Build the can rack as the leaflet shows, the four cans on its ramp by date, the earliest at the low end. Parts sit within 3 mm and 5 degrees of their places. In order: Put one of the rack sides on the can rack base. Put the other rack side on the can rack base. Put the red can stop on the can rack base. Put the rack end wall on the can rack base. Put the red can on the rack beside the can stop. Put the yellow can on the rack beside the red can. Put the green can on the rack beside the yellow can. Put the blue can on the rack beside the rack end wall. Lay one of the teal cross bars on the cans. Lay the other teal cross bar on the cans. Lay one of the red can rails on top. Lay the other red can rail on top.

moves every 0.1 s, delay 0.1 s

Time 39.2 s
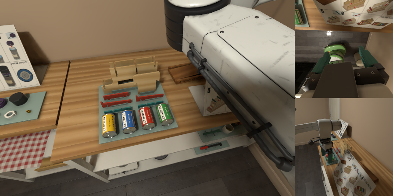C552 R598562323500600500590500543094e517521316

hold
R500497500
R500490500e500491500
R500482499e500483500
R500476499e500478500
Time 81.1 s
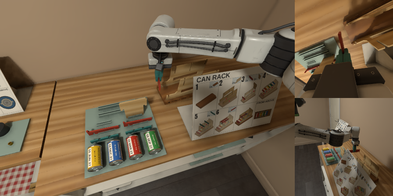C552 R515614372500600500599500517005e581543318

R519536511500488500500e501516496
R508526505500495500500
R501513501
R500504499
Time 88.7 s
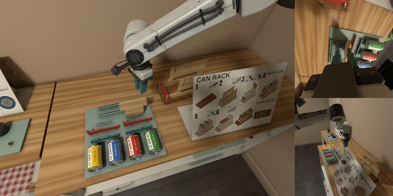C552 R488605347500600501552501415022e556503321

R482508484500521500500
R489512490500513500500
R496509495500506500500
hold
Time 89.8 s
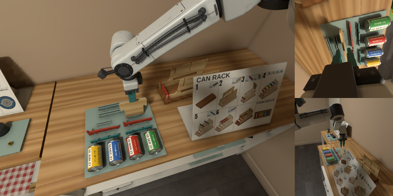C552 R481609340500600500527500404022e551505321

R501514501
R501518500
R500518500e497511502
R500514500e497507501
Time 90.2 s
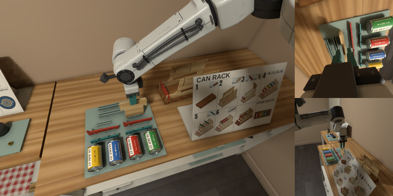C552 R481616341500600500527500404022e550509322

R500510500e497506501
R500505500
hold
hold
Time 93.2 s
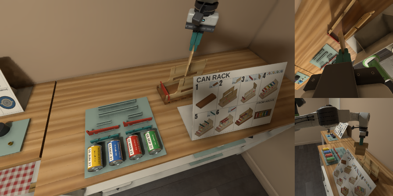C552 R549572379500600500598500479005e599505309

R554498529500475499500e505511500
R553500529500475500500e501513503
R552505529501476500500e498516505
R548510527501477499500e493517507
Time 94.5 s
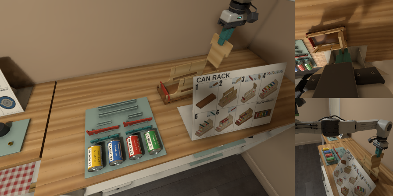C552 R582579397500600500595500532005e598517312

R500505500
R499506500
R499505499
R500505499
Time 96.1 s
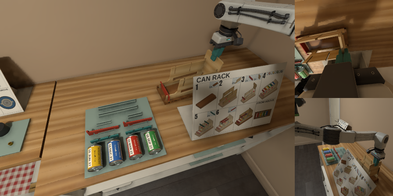C552 R582602397500600500595500532005e597530313

R500506500
R500506500
R500506500
R500509499
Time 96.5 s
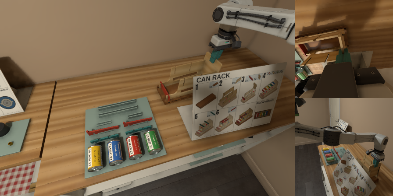C552 R582605397500600500595500532005e597531313

R500511499
R500511500e497503501
R500510500
R500508500
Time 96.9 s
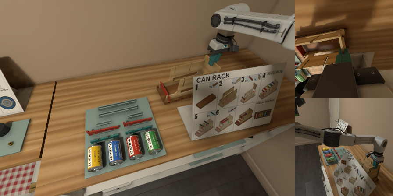C552 R582610397500600500595500532005e596534314

R500506500
R500503500
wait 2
R500500499
R500500499500500500517
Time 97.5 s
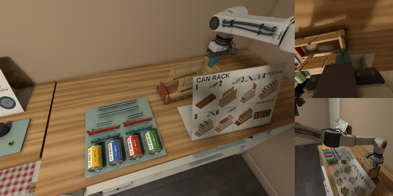C552 R582611397500600500595500532005e595535314

hold
R500499500
hold
hold
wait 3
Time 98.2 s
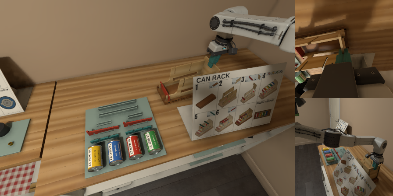C552 R582611397500600500595500532006e595535314

hold
hold
hold
hold
R499488499
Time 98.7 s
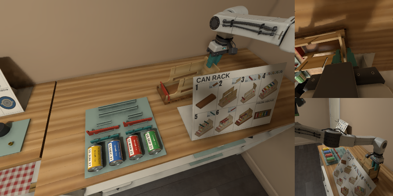C552 R582611397500600500595500532022e595535314

R497474496
R490460490e515474494
R482453482e518467491
R474454473e520466487
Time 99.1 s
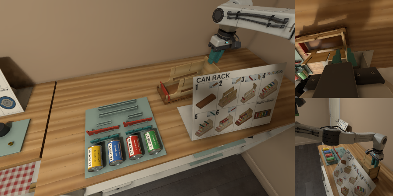C552 R579598394500600501595500532022e601524311

R467461466500500501540e519469486
R461470461499501501540e515473486
R458476459499501500540
R457482457499501500540
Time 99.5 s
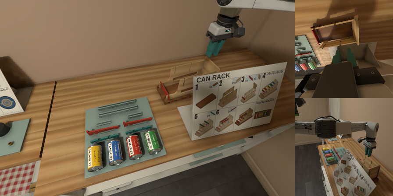C552 R564583379500600501595500531026e608512305

R456486456499501501535e504483493
R456490455
R455492455
R454496454499501500500e492490503
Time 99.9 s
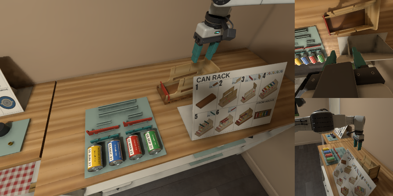C552 R546577360500600501595500530062e609506303

R454497455e488490506
R454499455e486492508
R455502455500501501500e482493510
R455505455e477496513
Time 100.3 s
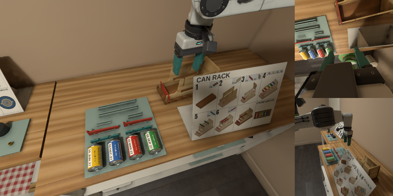C552 R526576341500600501596499529065e602502306

R455508455e472500516
R457513456499501500500e468503518
R458518457
R459524459
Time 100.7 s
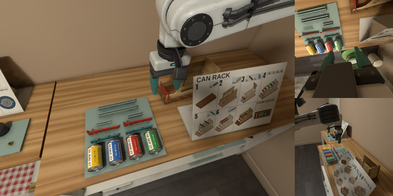C552 R507581321501600500596499528065e588503314

R462530461
R466538465e458525517
R470544470500501501500
R476550475
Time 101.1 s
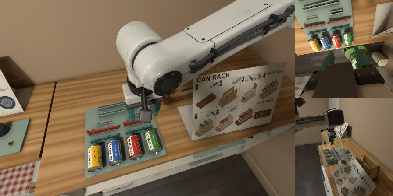C552 R491595305501600500596499527065e570514322

R481555481
R486557487
R492555491e482541500
R497544495e490528499
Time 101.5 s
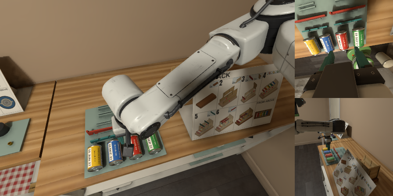C552 R484619298500600500596500527065e559533323

R499531499
R500516501
hold
hold
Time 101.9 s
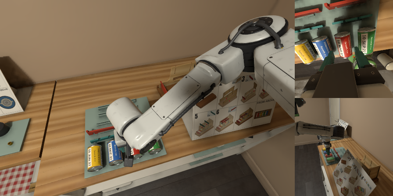C552 R483631297500600500596500527065e558539323

hold
hold
R501507499
R503515499
R502520499
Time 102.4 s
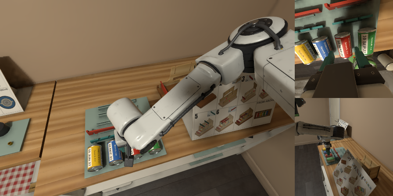C552 R484633297500600500596500527065e558541323

R501520500
R500516500
R501511500
R500505500e498500500
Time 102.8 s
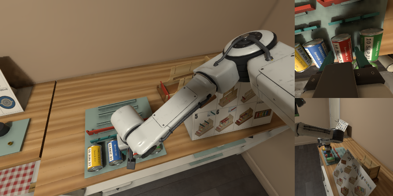C552 R484641297500600500596500527065e558547322

R500502500e497498500
Re498499500
R500500499500500500476
hold
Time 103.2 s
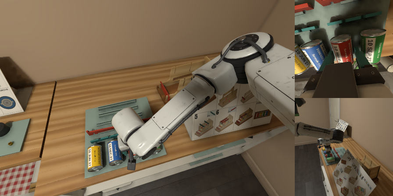C552 R484642297500600500596500527065e557546322

hold
hold
hold
hold
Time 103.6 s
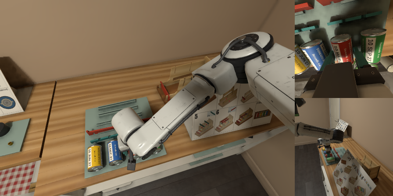C552 R484642297500600500596500527054e557546322

hold
hold
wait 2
R501489501
R502476504
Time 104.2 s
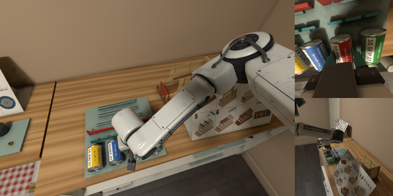C552 R484641297500600500596500527053e558545322

R507463512
R513456521e521462503
R519456531500499500500e525457501
R523462538
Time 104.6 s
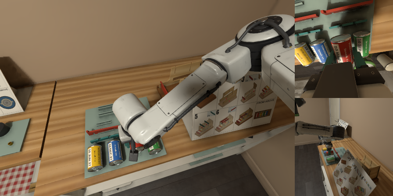C552 R488625304500600500596500527053e566531323

R526468543
R527472546500499499500
R528477547e525475492
R529479548500499500500e524479491
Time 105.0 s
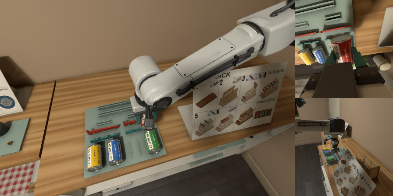C552 R499612322500600500596500529053e580518320

R530481549e522484491
R530483550501499500500e518489492
R530484550e513493494
R530485549e511496495
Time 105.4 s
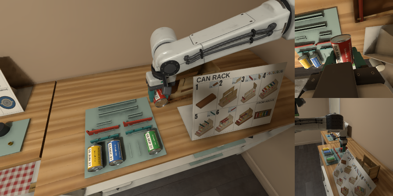C552 R512605344500600500595500530053e588513316

R530487549500499500500e506496497
R531489550
R530492549501499500500
R527496545
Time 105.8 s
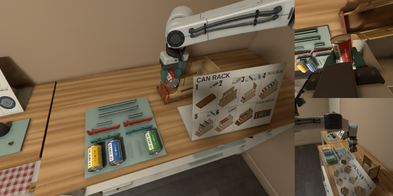C552 R525600366500600500595500531053e590514316

R520503532
R511509519e495509503
R505507508e495503503
hold
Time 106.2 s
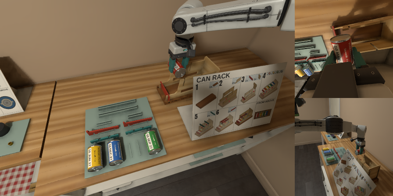C552 R533602378500600500595500531053e588518317

R500499500
hold
hold
R500503499500499500500
R499507499
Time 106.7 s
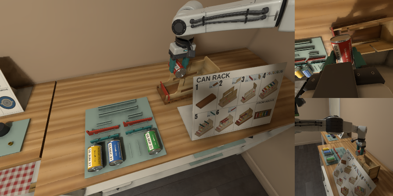C552 R533602378500600500595500531053e588518317

R499512500
R500516500
R501521499
R500524499
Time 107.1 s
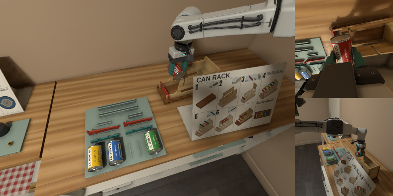C552 R533609378500600500595500532053e587523317

R499527500e495514502
R500529500
R501529500
R500529499
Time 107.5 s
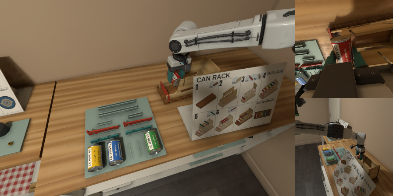C552 R533621378500600500595500532053e585531318

R500529500
R500528500e492518502
R500522500e492512502
R500516500
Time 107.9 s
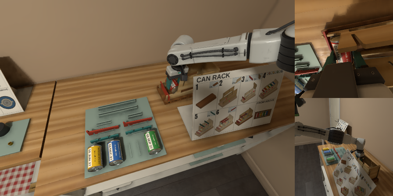C552 R533634378500600500595500532053e582538319

R500510500
R501506499
R500502499
hold
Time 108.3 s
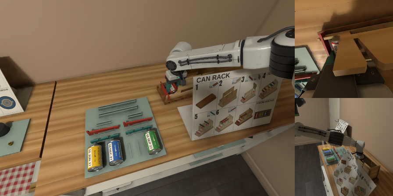C552 R533638378500600500595500532053e582541318

R500499500
hold
R500500500500500500510
R500500500500500500504
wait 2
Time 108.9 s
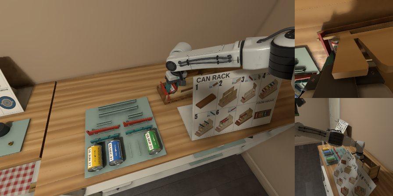C552 R533638378500600500595500532058e582541318

hold
hold
hold
hold
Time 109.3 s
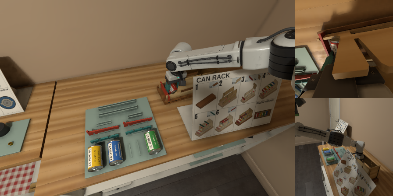C552 R533638378500600500595500532057e582541318

R500489500
R500477500
R500467500
R499461499e506473501
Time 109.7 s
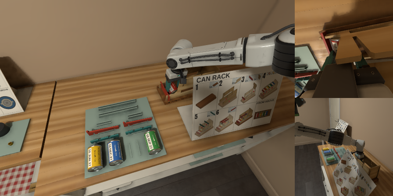C552 R533632378500600500595500532057e584536318

R497452496e508465500
R492445491e509464497
R484447483e505464497
R476453476
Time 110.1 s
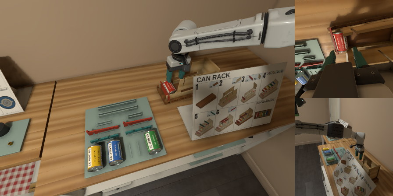C552 R530611375500600501595500532057e587520317

R468467467
R463481461499501500508
R459495458e485490504
R459505457e481495506
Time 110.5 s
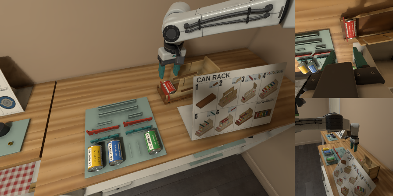C552 R516598361500600501595500531057e584512317

R459512456500501500500e480503507
R460515457e477508508
R460516458499501500500e474509508
R460516458e470510508
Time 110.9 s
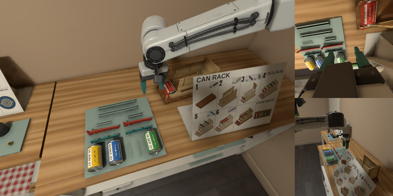C552 R498604342500600501595499530065e574514321

R460516458e466514508
R460516458500501501500e464514506
R460517458
R460517458
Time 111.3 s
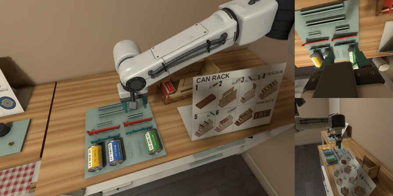C552 R481611324500600500596500529065e558520323

R460516459500501500500e457516501
R461518459e454518498
R460519459
R461520458e455520492
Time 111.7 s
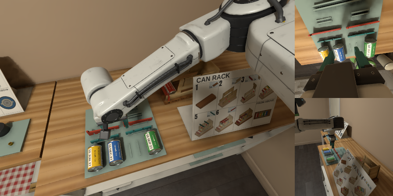C552 R464619306501600500596499528065e539529323

R462519460500501501500e455518489
R466520463e457522486
R474518473e469518488
R484515483
